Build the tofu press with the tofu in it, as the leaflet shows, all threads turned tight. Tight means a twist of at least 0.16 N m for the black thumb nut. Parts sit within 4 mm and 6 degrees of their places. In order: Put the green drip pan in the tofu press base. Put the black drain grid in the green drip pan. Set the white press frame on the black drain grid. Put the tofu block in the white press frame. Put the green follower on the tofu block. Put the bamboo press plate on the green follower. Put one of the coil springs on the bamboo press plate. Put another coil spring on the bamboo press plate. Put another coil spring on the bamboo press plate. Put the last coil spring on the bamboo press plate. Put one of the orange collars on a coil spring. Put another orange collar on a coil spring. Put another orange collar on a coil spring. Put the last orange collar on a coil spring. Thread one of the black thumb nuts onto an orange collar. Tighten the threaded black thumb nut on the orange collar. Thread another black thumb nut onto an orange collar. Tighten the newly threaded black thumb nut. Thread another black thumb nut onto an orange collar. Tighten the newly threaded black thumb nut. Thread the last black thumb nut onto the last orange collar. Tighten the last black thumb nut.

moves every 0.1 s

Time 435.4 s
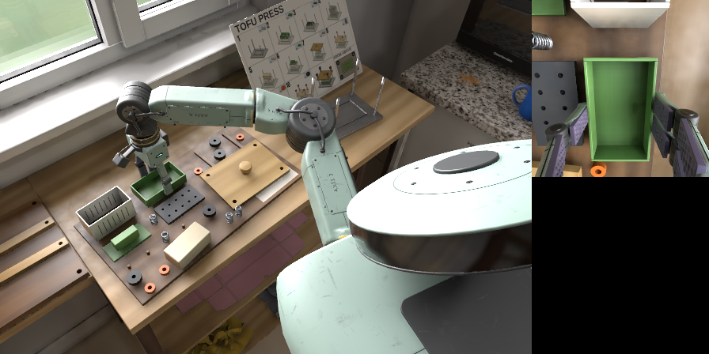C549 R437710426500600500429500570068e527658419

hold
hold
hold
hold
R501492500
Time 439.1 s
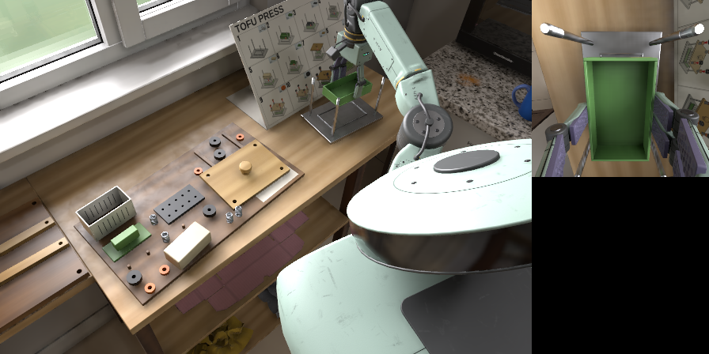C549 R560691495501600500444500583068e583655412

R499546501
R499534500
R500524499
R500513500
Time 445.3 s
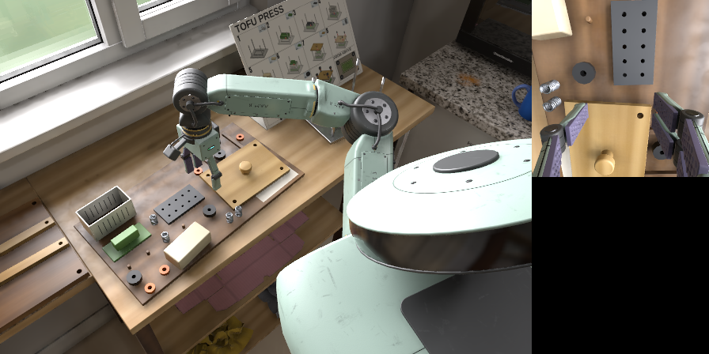C549 R468699422500600500430500572074e557653419

R458504476
R465506480500499500500
R476511486
R487512493
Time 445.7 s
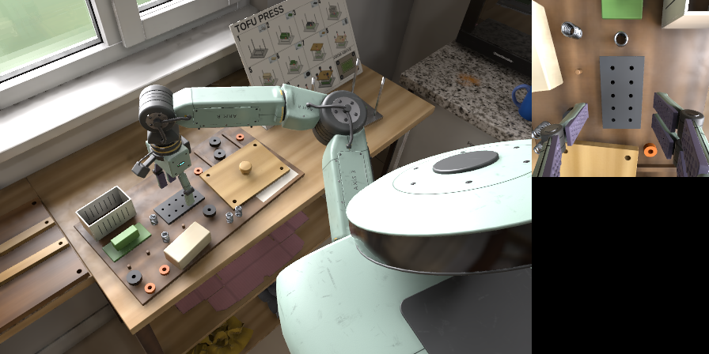C549 R452703413501600500429501570074e541653420

hold
hold
R500500500
hold
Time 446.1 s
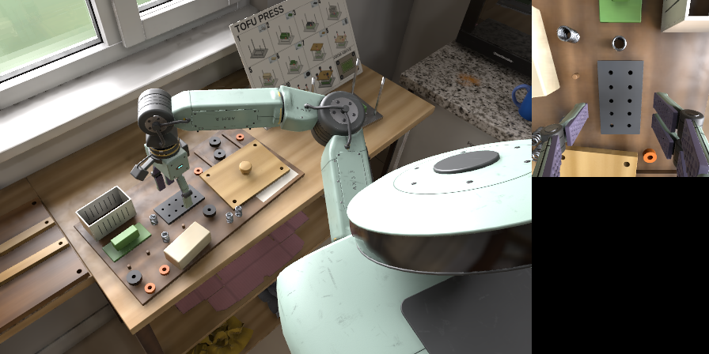C549 R451704412500600500429500570074e540654420

R500502500
R501506500
R501511501
R501515501
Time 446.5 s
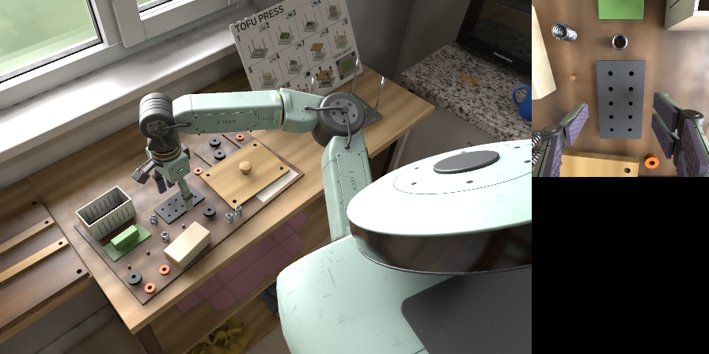C549 R452707412500600500429500570074e541655421

R500516500
R500513500
R500508500
hold
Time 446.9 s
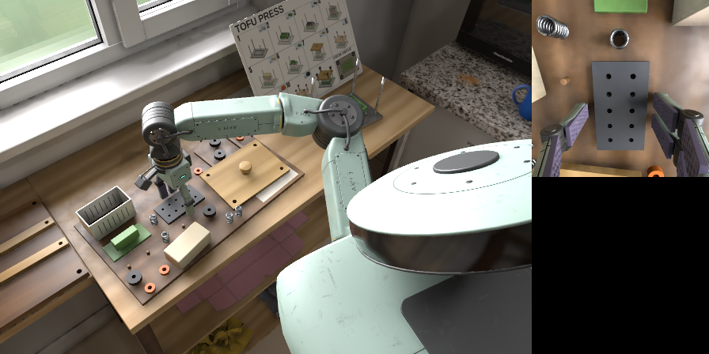C549 R452712412501600500429500570074e541657422

hold
R500500500500500500480
hold
hold
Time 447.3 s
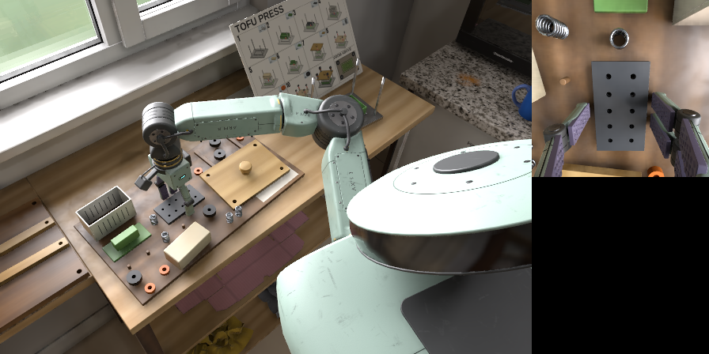C549 R452712412501600500429500570067e541657422

hold
hold
hold
hold
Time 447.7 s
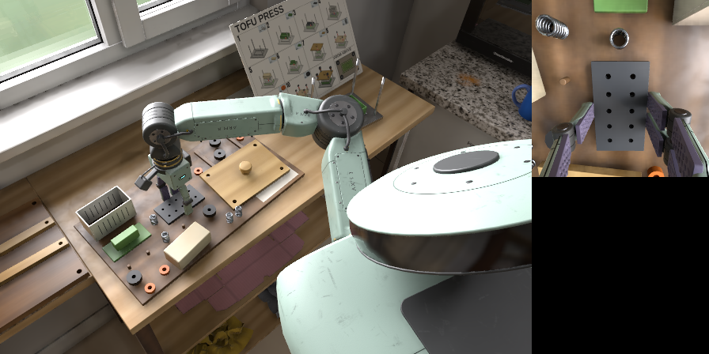C549 R452712412501600500429500570059e541657422

R500500500500500500493
R500500500500500500504
hold
hold
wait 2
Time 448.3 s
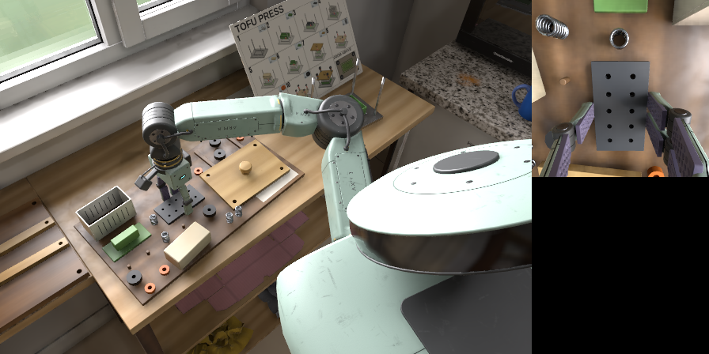C549 R452712412501600500429500570059e541657422

R501491500
R503481502
R510472507
R518467513
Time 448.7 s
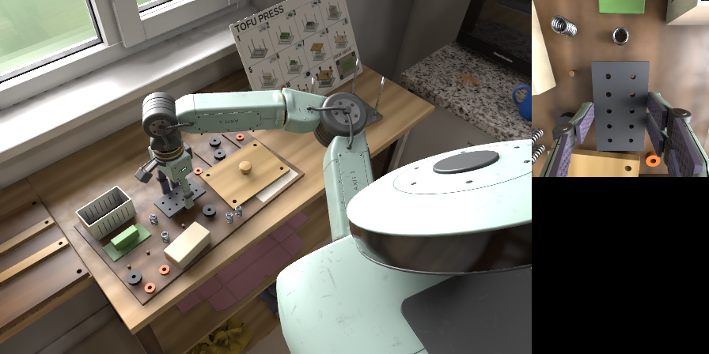C549 R454705414500600500429500570059e543654420

R529468522500501500500
R536474527
R540479530500502500500
R541483530500503500500
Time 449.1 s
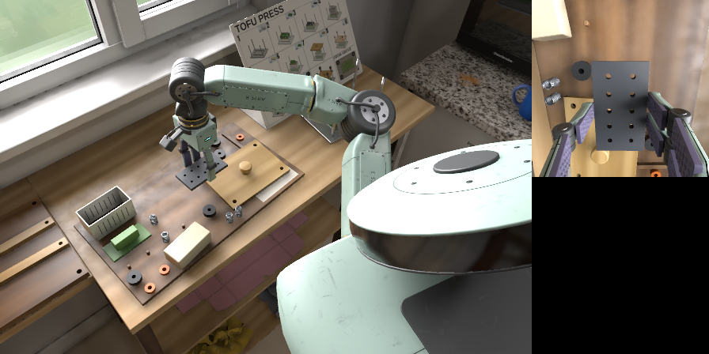C549 R468692425499600500430499571059e557651419

R542485531500503499500
R543485532500502499500
R542485531500502499500
R542484532500503499500
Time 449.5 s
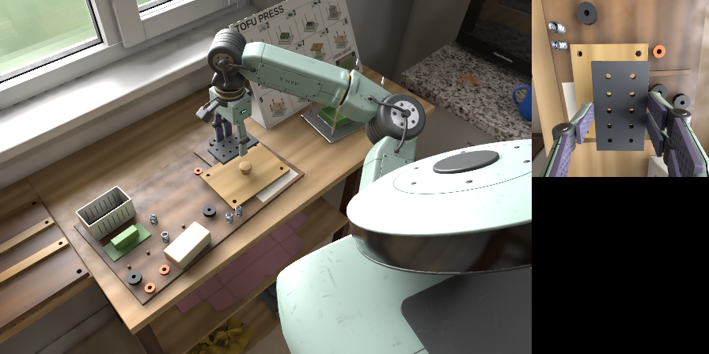C549 R487686439500600500433500574059e570651416

R541484531500503500500
R542485531500503500500
R543485532500503499500
R541485532
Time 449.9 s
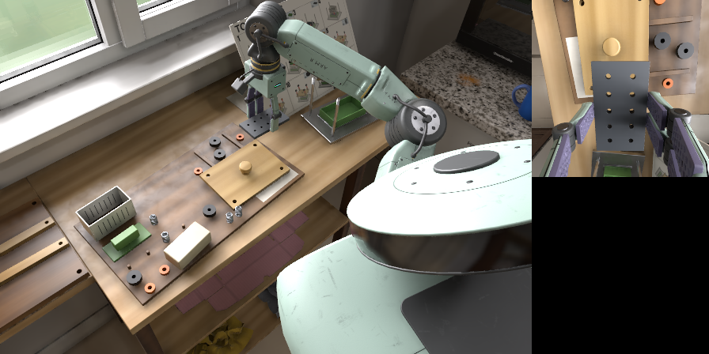C549 R503680451499600499436500577059e579651413

R542484532501502499500
R542485531501503500500
R542485531501503500500
R541485531501503499500
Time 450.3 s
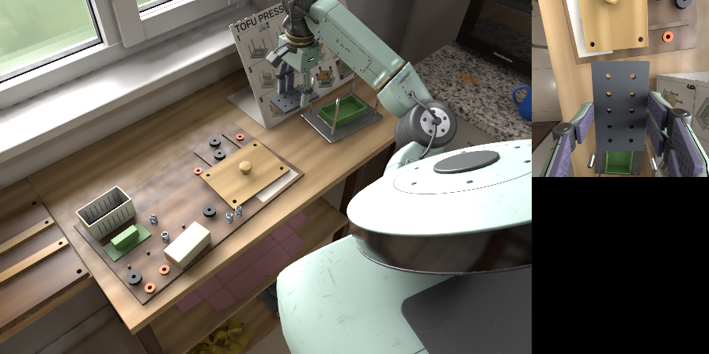C549 R524672467499600500439500579059e582650410

R542486532500503499500e496490497
R542489532500502499500e492488498
R542493532501502499500e490491500
R542499533502503499500e488496503
